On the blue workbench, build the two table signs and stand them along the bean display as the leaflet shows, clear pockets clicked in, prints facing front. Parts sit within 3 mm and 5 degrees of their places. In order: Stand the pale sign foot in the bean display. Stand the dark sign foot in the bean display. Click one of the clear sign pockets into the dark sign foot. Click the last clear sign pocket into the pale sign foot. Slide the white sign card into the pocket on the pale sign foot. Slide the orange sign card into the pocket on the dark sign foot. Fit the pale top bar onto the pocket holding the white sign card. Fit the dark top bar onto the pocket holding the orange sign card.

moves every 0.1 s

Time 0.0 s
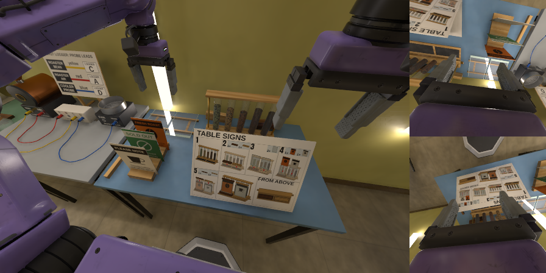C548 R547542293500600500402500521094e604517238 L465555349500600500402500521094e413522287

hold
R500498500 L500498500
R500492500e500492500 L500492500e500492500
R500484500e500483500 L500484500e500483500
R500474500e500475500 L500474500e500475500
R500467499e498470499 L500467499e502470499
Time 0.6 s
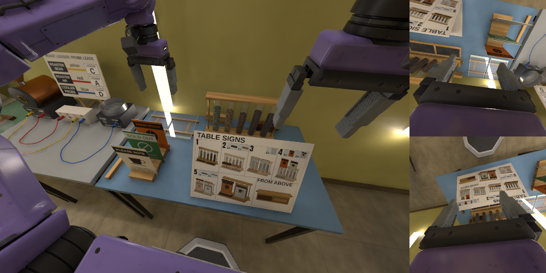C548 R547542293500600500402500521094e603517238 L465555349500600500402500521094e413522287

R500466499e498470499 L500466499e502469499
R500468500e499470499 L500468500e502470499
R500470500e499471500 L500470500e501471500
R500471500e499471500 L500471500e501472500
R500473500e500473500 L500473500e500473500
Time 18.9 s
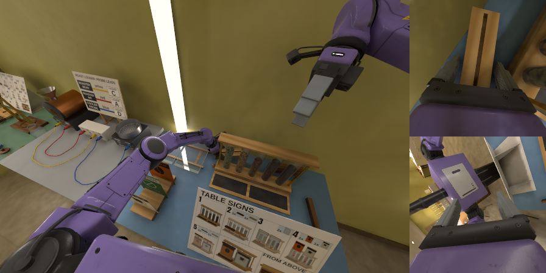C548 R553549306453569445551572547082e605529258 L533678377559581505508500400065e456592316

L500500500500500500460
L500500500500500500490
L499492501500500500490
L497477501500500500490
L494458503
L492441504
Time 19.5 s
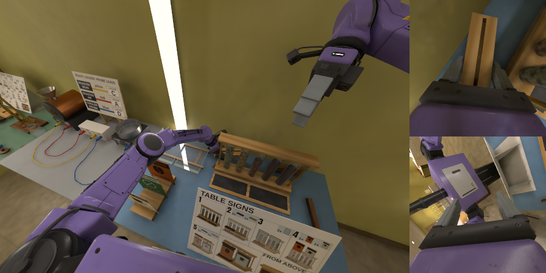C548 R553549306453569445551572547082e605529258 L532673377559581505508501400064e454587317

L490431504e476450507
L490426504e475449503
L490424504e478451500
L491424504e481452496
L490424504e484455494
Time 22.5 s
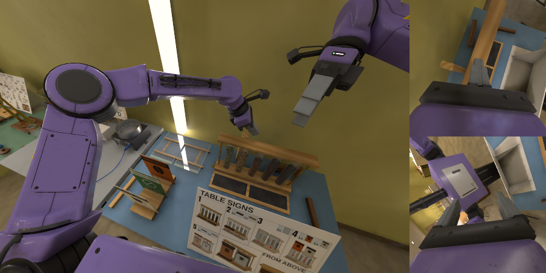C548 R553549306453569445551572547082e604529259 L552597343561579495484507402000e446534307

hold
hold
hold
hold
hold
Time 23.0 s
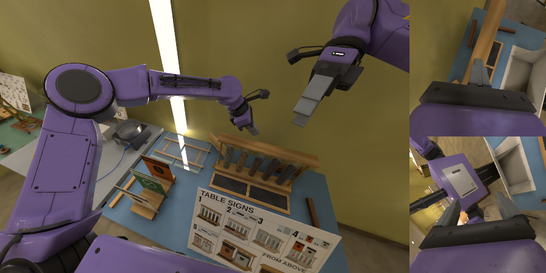C548 R553549306453569445551572547082e605529259 L552596343561579495484507402000e446534307

hold
hold
hold
hold
hold
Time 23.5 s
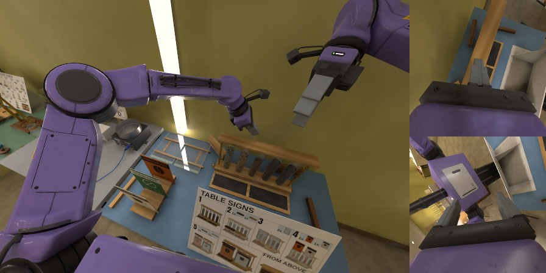C548 R553549306453569445551572547082e605529259 L552596343561579495484507402000e447534307

hold
hold
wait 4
B503500494
B511500479
L501500500 B519499460
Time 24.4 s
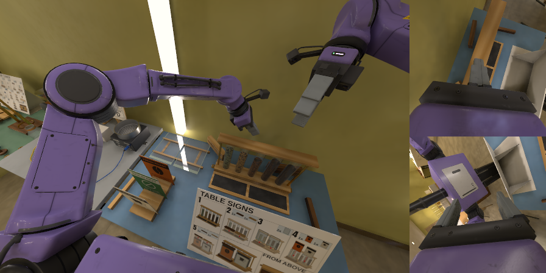C547 R553549306453569445551572547082e606529259 L553596343561579495484507402000e447535308

R503501503 L503502502 B523499448
R505502503 B522499450
B515499465
hold
R495498495 L495497496
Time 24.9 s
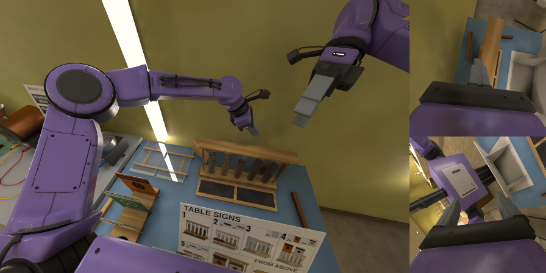C548 R553549306452568445551573546082e604529257 L552597342561579495484506402000e445534305

hold
hold
R501501503
hold
hold
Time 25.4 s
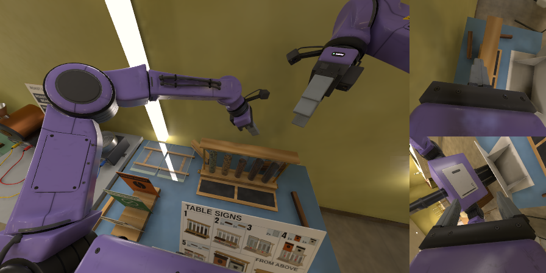C548 R553549306453569445551572546082e605529258 L552597343561579495484506402000e446534306

hold
hold
hold
L501500501
hold
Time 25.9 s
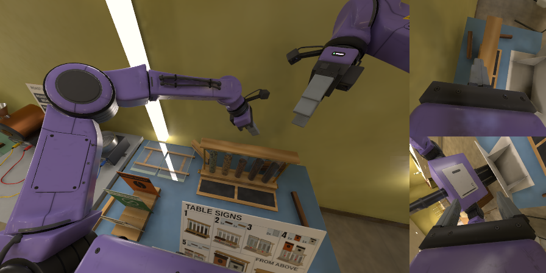C548 R553549306453569445551572547082e605529258 L552597343561579495484507402000e447534307

hold
R498503499501505498500 L489502505501504502540
R497506500503510497500 L478505511502509505540
R496510502504516495500 L465508519503515508540
R496512503506519494500 L457510524504519511527
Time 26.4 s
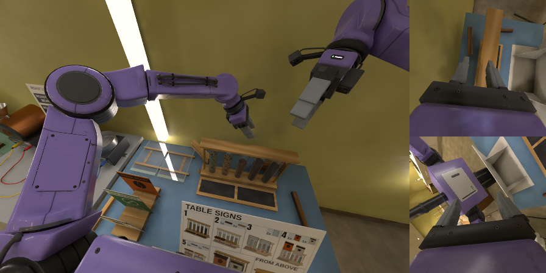C548 R553550306451571450557570544082e607529256 L547598346557582492476508403040e445536308

R495514503506522493500 L451512526504521512500
R495514502507523493500 L449512527505522513500e493516509
R495514502506524493500 L447512527505522513500
R496514502506523493500 L447511528505522513500
R496515503506523493500 L446512529505522513500
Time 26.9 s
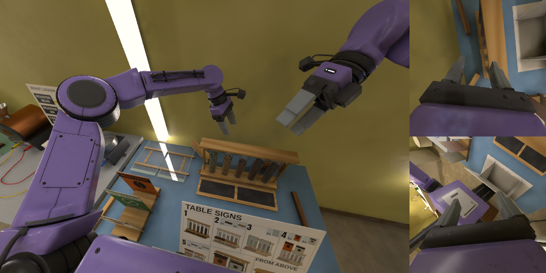C548 R551556307446580473575560529082e614530247 L527602356539591483447507415058e442542311

R497515503507523493500 L446513530505522513500
R497514503507523493500 L446521530505522512500e501518508
R497514502507523492500 L449531528504520512500e501522509
R497514503506524492500e510505482 L460547521503516509500
R497514503506523492500e510507485 L473560515502511507500
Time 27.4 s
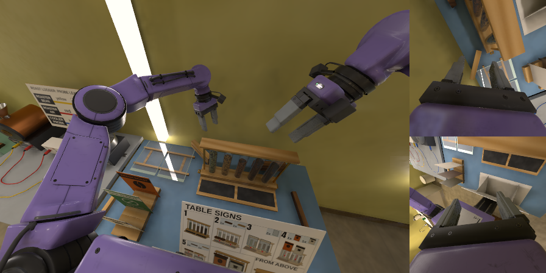C548 R549563308450587497586550508082e618530238 L507612368519596481425502434058e443549315

R498514503507523493500e511511489 L486570508
R499514503507523493500e510510490 L494573504
R500513503507523493500e509510493 L498574501
R500513503507523493500e506506494 L499573500501500500500
R499513503507523493500e503503496 L500572499
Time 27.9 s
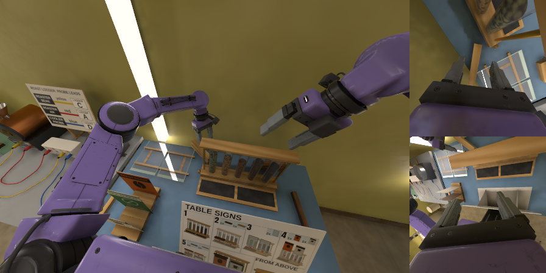C548 R549568310462590520590541483082e621534234 L503640370515597480422499438058e444563318

R499513503507523492500e502502498 L500567500
R499514503507523492500e499499500 L501555499
R500514502507523493500e498498502 L500541500
R500513502507523493500e496495504 L501525500
R500513502507523493500e493491505 L500514500
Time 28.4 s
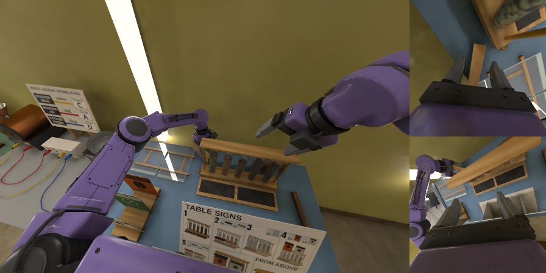C548 R549574311481591538584535458082e621534234 L503661369515597481421500438058e448575319

R500513502507523492500e488486505
R500513502507523492500e487486508
R501512501507523492500e485487512
R501512501507522493500
R501511501506520494500
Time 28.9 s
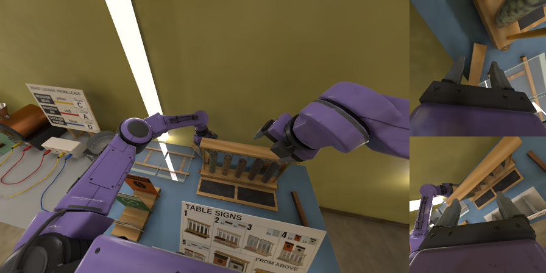C548 R549579311505587549571531437082e616529238 L503663370515597481422500438058e448575319

R501508501505516495500
R500505500
R500503499501505498500
R500501499
hold
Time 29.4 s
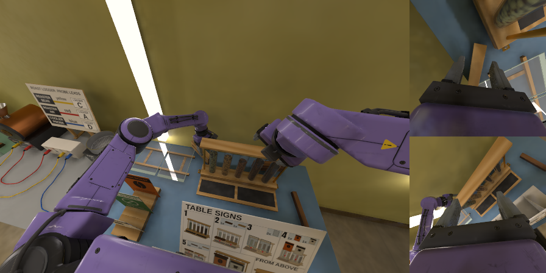C548 R549581312516585551562531428082e612525240 L503663370515597481422500438058e448575319

hold
hold
L501509499
L501518499
L501526499
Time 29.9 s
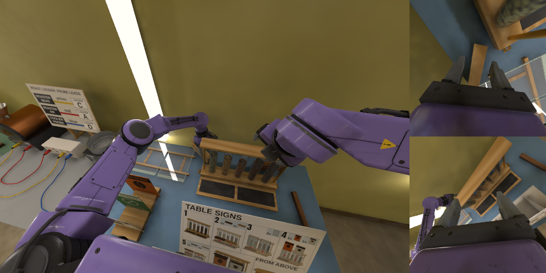C548 R549581312516585551562531428082e612525240 L503666369515597481422500438058e449577319

L501526500
L501519500
R500500500
L500503500
hold
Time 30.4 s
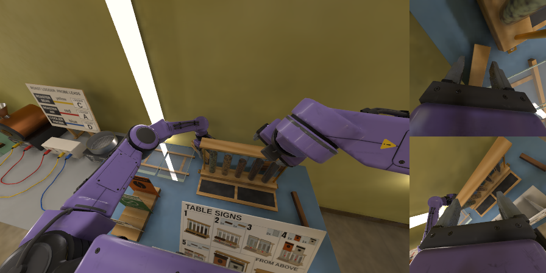C548 R549581312516585551562531428082e612525240 L504672369515597481422500438058e451582318

hold
L500500500500500500460
L500500500500500500460
L500500500500500500460
L500502499500500500490
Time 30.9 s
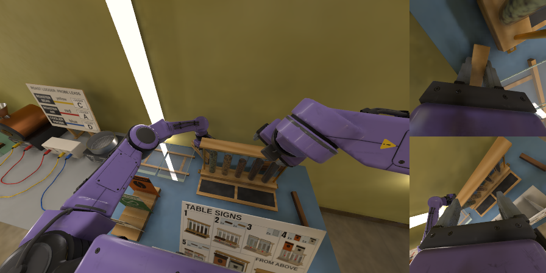C547 R549581312516585551562531428082e612525241 L504672370515597481422500438029e451582319

L501498500500500500490
L501486500500500500490
L501470500
L500451500
L499437500
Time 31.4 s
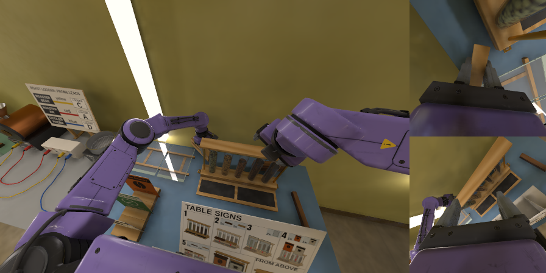C548 R549581312516585550562531428082e612525240 L504662369515597481422500438030e449576319

L499430499e484459499
L499427500e485461497
L500427500
L500426500
L500426499
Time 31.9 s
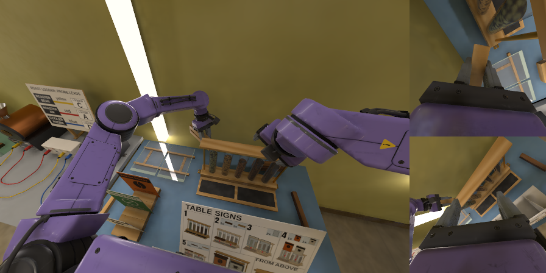C548 R549581312516585550562531428082e612525240 L504634369515597481422500438030e444560318

L500426499
L500426500e499471490
L500427499499499500500e502475491
L502430495497494501500e504477491
L504436489494489501500
